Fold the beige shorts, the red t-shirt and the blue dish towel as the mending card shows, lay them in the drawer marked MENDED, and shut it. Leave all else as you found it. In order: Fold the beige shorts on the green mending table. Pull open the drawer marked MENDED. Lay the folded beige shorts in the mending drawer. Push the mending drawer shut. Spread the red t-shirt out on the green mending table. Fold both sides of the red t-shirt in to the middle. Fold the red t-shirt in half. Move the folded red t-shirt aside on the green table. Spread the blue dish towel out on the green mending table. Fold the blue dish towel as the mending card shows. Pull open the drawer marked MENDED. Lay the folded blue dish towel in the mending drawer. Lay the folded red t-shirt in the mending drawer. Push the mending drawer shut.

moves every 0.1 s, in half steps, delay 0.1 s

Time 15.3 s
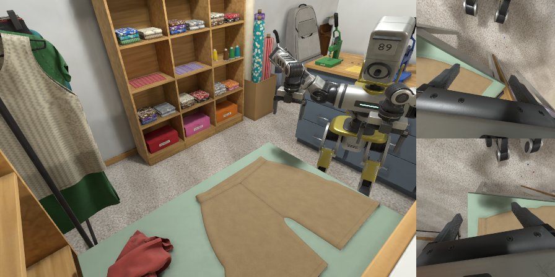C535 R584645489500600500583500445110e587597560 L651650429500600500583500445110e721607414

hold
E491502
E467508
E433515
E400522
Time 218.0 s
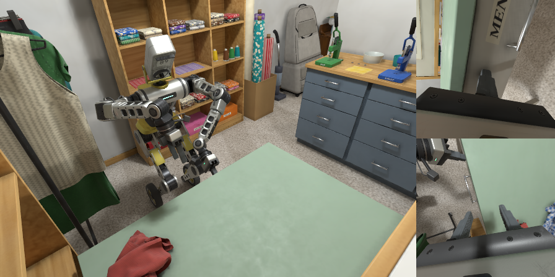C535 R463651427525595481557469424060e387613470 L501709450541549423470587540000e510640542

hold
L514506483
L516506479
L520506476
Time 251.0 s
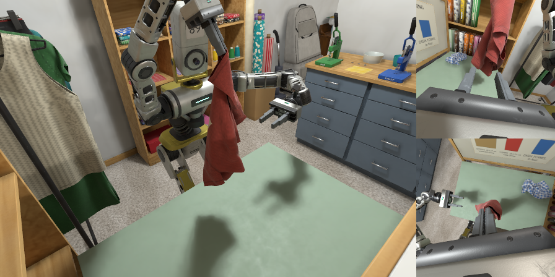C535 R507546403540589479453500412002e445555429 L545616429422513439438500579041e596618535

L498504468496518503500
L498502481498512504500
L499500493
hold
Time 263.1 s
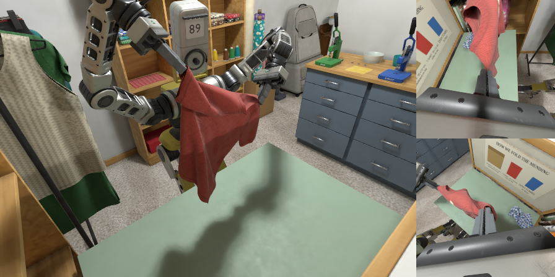C535 R483550386564575482495481402002e415569414 L538596434454560435442536573002e579570540

R499518497494488495500 L527448508500494480500e488486506
R498520499494488495500 L525448508500492480500e490488502
R500522500494488495500 L525448508501490479500e487486500
R501524498494488493500 L525448508500490478500e484482501
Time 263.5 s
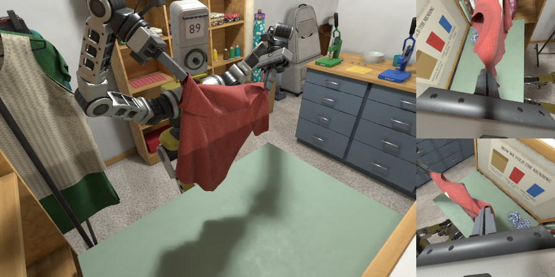C535 R483554385569571485503476403002e409575411 L545584436469567433445545571002e576567540

R500526500494488493500 L523446508499492479500e486484498
R502528501494488495500 L522444506500492480500e483482494
R502530501492488494500 L522446506500490480500e481482489
R502530501492488494500 L520444505500490480500e483482485
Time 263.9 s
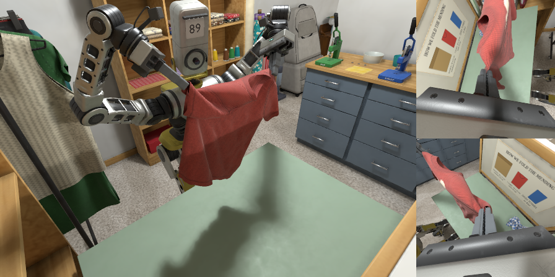C535 R484559385573567487510472405002e405580409 L549573437482571432447552568002e573564540

R499530502494488495500 L516448503500492480500e484486483
R500518500497492496500 L511468501500494487500e488490488
R500506500 L504488500
hold
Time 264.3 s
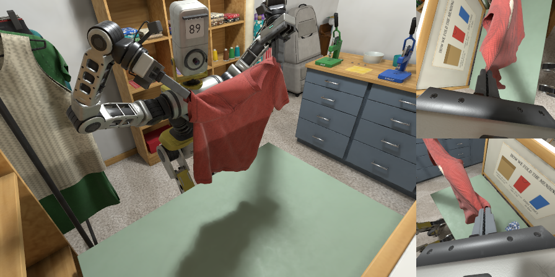C535 R484564385576564490515468406002e401586408 L552565437494572431450557565002e570561537

hold
hold
hold
R500500500
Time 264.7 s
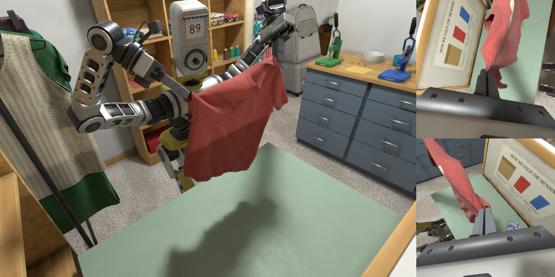C535 R484564386576564490515468406002e401586408 L552565438494572431450557565002e570561537

hold
hold
hold
hold
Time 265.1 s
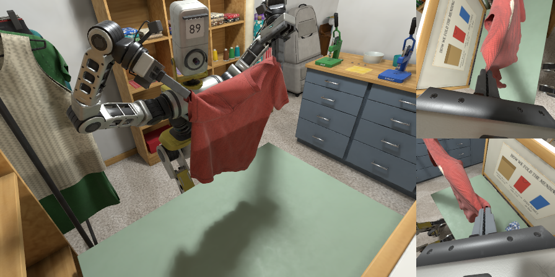C535 R484564386576564490515468406002e401586408 L552565438493572431450557565002e570561537

hold
hold
hold
hold
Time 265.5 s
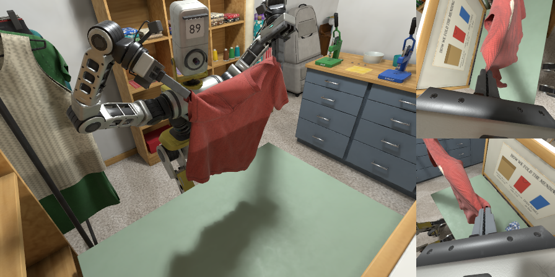C535 R484564386576564490515468406002e401586408 L552565438493572431450557565002e570561537

hold
hold
hold
hold
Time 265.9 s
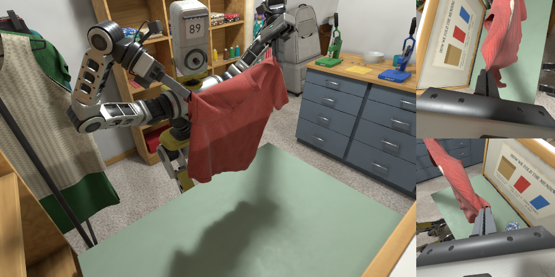C535 R484564386576564490515468406002e401586408 L552565438493572431450557565002e570561537

hold
hold
hold
hold
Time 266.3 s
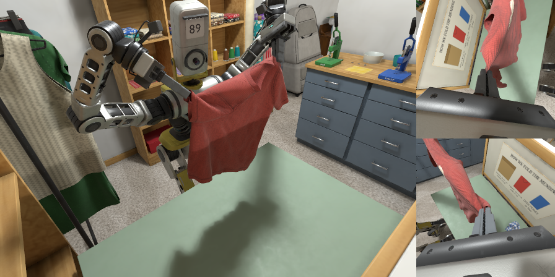C535 R484564386576564490515468406002e401586408 L552565438493572431450557565002e570561537

hold
hold
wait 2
R499524502502498496500 L495498497503502495500
R498548504503498493500 L490496493504504491500
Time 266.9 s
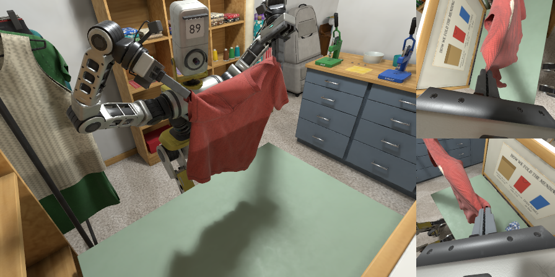C535 R484565386576564490515468406002e400588408 L552565438494572431450557565002e569560536

R495560502505498489500 L487496490506506487500
R495558502507496490500 L487496490506506487500
R497558505507496490500 L488496492503504488500
R497558505507496490500 L488496492503504488500
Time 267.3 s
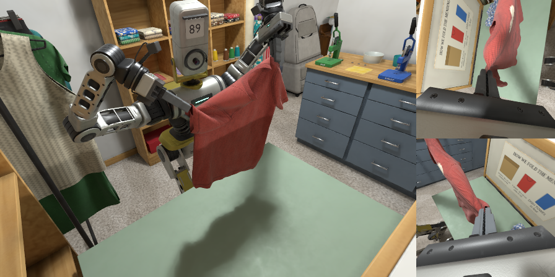C535 R483576386580559493514470406002e394596409 L550564436497575434457558569002e567558533

R496556505506496492500 L488494492504504486500
R496556505506496492500 L489494490506504487500
R497556505505496489500 L489496490505504489500
R497554507507496490500 L488498492505506489500
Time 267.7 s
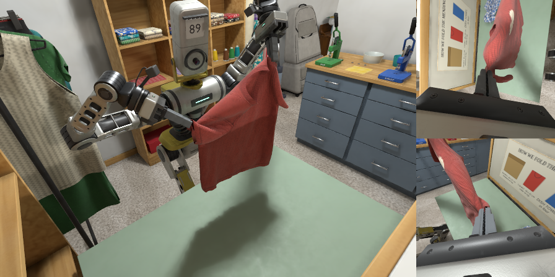C535 R483588387584554498515474405002e386605411 L547563434502577437464560572002e563556529

R497554507506496492500 L488496492503506488500
R498554508506496492500 L489496490506506487500
R502556510507496490500 L491496491507506486500
R507558514507494490500 L489498490507510486500
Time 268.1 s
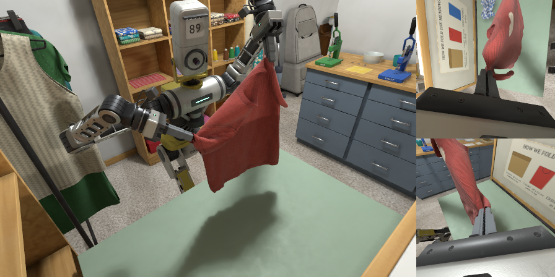C535 R482601389588547503516477404002e378613417 L545562432507580440474559576002e559554524

R514560522507494490500 L486498491509512486500
R522562528507496490500 L486498491510512485500
R530562534507496490500 L485498489510512485500
R536562541509496491500 L485498489510514485500
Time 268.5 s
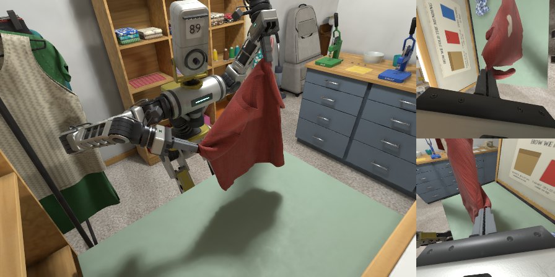C535 R485612393591540508517481403002e375616421 L542562430510582444485557581002e556553520

R539562543509496491500 L487498490508514484500
R541560544507496490500 L489498490508512484500
R541556544507494490500 L488498492510512485500
R541552544509494491500 L488498492510512485500
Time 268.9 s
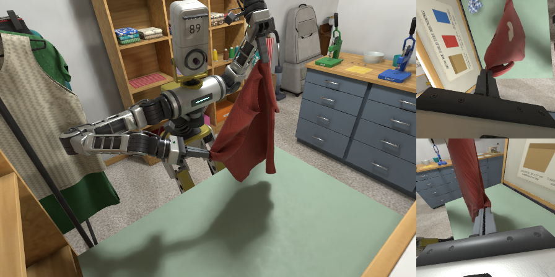C535 R493625402594533513519485403002e375617421 L540561428515584448500552585002e551552515

R537546539509496491500 L490498493509512486500
R532538535507496490500 L492498494509512486500
R527528528507496490500 L495498496510512485500
R519520520508496493518 L497498496508512484500
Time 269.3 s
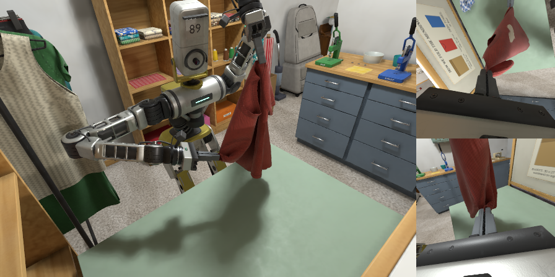C535 R502636411595524518521489403002e380617416 L537561426520586453514545588002e545551510

R513512515504498495500 L498500499
R508506511501498498530 L500500500502502496500
R506504507 L500500500
R502502505
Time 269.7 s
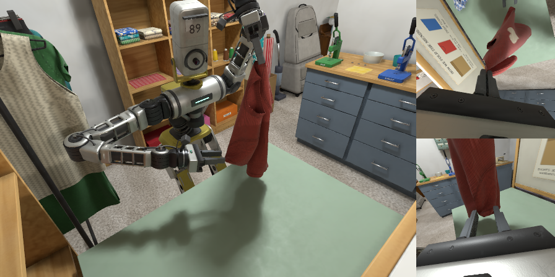C535 R505638414596521521523491403041e382618414 L537561426523586455521541589002e544551509

R496498503503498499500
R489492499505496498500
R481486493505496498500
R472480489505496498500
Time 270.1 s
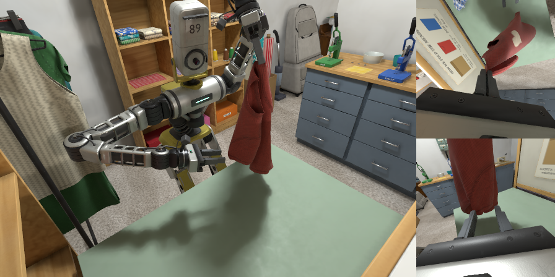C535 R504638415595520522524493403041e381618415 L537561426524586455520541589002e544551509

R462472486506496496500
R455466483
R447458477504496497500
R439454474505496498500e470506539 Le502500501
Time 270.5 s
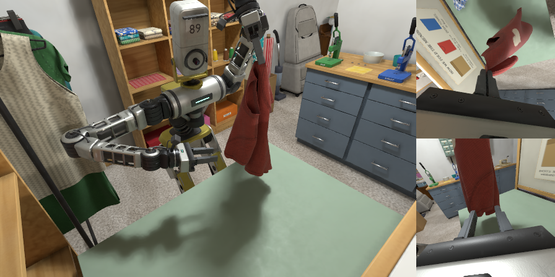C535 R495631411595517526527496404041e374617423 L537561426523586455520541589002e544551509

R432450470506496496500
R431450472506496496500
R456468481
hold
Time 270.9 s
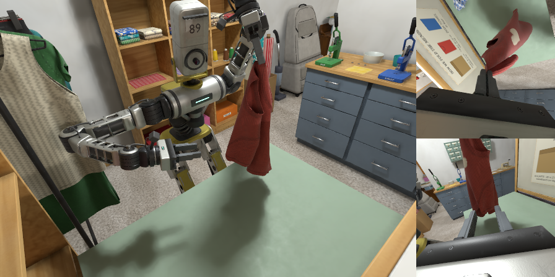C535 R482622406595514529529500404041e369619429 L537561426523586455520541589002e544551509

hold
R502500501
hold
hold
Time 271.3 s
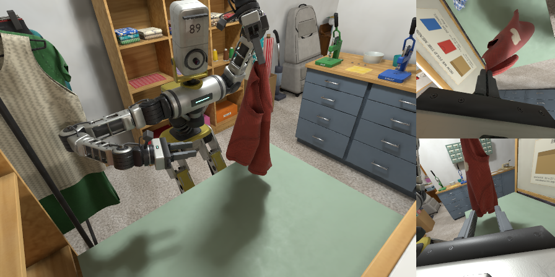C535 R481621405595514529529500404041e369619430 L537561426523586455520541589002e544551509

hold
hold
hold
hold
